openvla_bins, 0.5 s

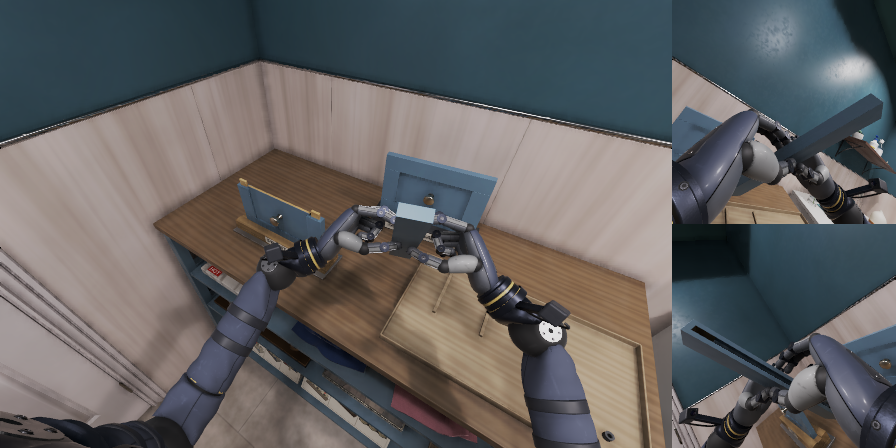R 137 23 497, -96 -19 20, 24 -94 26, 29, tips 15 24 124, 24 68 126, 6 67 125, -10 42 58, -22 40 52. L 102 19 505, 95 20 -23, -25 94 -23, 14, tips 15 -32 124, 24 -60 125, 6 -61 125, -10 -41 58, -21 -40 52. Base. Head 16 43. Camera 666, 0 -73 -68

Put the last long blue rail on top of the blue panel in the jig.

143 131 125 128 128 128 95 128 128 128 127 130 128 128 131 128 128 127 130 128 128 131 128 128 128 128 128 128 0 128 128 128 128 128 128 128 128 128 128 126 127 128 127 127 128 128 128 128 128
